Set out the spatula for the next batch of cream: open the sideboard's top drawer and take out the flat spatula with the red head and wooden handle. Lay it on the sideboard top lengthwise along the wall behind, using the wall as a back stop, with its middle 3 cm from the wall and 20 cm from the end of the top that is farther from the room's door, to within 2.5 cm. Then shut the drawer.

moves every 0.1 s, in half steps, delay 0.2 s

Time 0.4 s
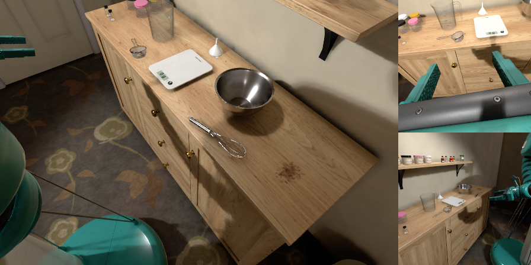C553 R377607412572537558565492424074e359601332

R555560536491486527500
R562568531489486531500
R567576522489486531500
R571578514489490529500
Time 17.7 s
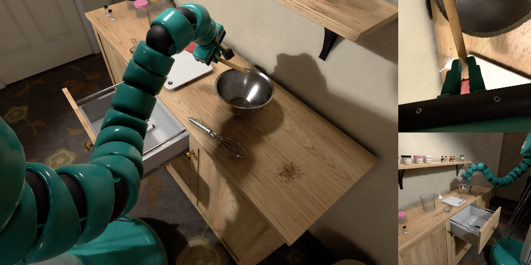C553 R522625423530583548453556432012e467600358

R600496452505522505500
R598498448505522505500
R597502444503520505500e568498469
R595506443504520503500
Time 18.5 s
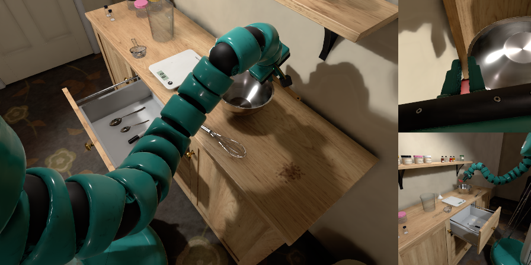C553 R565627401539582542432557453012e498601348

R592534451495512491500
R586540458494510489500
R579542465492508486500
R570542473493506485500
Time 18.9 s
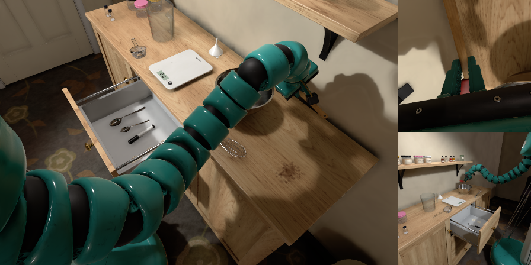C553 R586634390547581536430558459012e512604340

R558540480492506486500
R549536488492504488500
R538534492494502489500
R531532495493500491500
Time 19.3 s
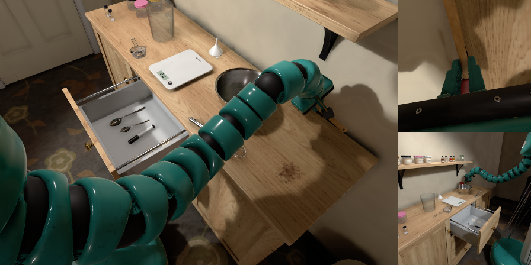C553 R601643384555579528433562458012e521608336

R523530498495500493500
R518526501497500495500
R514524502497500495500
R511516504
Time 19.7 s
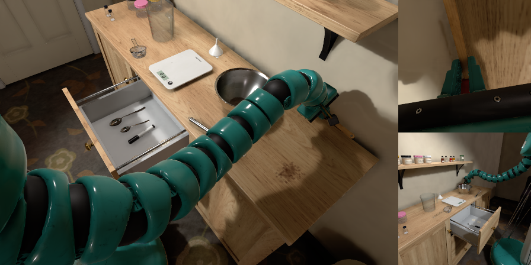C553 R608651383560577524436563456012e525609335

R507516505498498498500
R508516503498498498500
R508512503
R506510503498500498500
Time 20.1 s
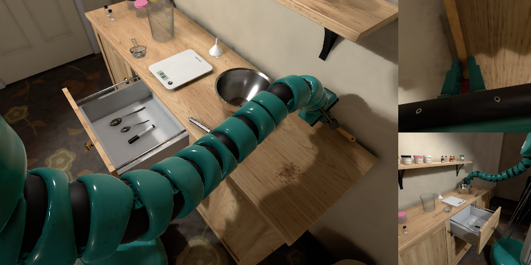C553 R612656383561576523438564455012e528610335

R502508502
R498506502500500500513
hold
hold
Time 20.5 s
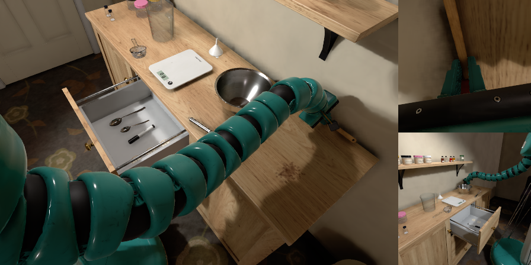C553 R613658384562575522438564454012e529609335

hold
hold
hold
hold
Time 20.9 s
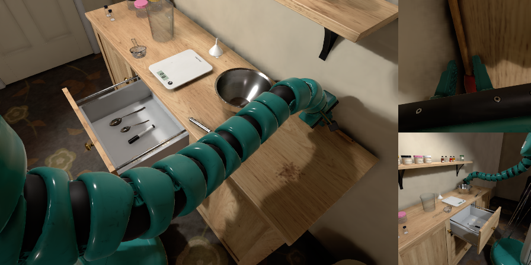C553 R613658384562575522438564455025e529609335

hold
hold
hold
R492492501
R482482501
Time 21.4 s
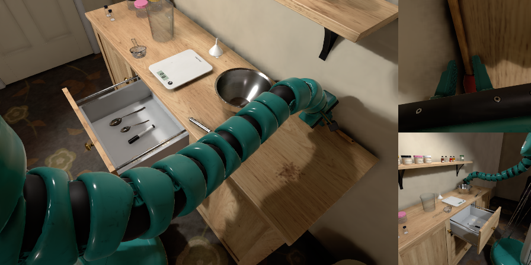C553 R613658384562575522438564455025e529609335

R465466502500498502500
R450452506497496504500
R436438515499492504500
R422434527499490506500
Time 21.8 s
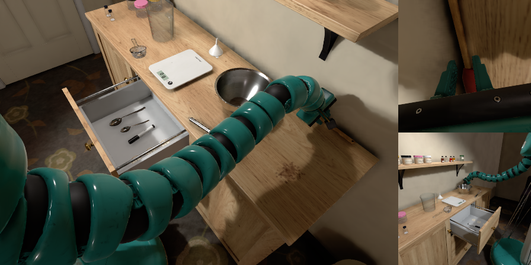C553 R609655384561576523438564454025e526611335

R413436532499488508500
R410436539499486508500
R408444541498486510500
R405448547498484510500e448460534
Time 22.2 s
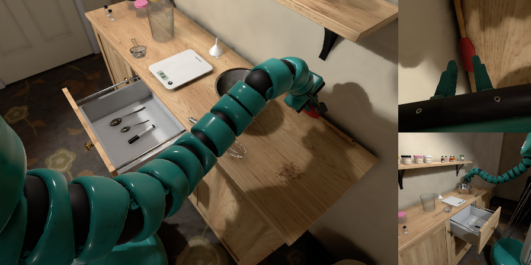C553 R594641389556578527439561450025e515609340

R403456546499484508500
R399458546501482508500
R395470545501482508500
R393478544503482507500
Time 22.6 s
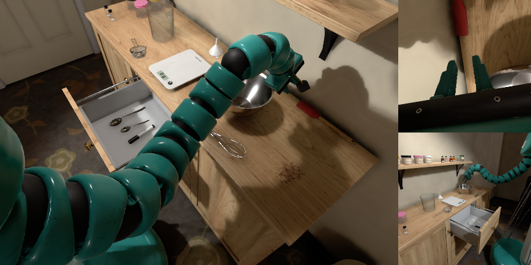C553 R574630398548581533441558443025e503602347

R389486544503482505500
R389492542503482505500
R388500540503484505500
R388504536506484503500
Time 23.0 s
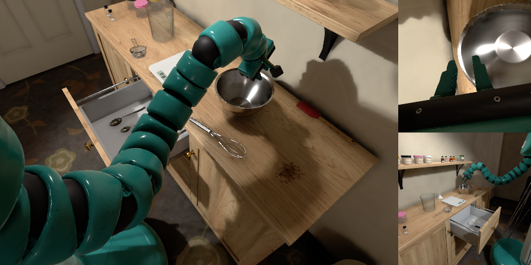C553 R552626407539582541447557437025e488600352

R384512535506482503500
R387514531504482501500
R388514527504482501500
R386516523504482501500e411506489
